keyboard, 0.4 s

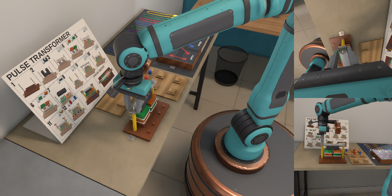R -48 597 557, 0 100 0, -91 0 42, 29. Camera 726, 0 70 71, 100 0 0

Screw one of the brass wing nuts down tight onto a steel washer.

> d1 r28 w18
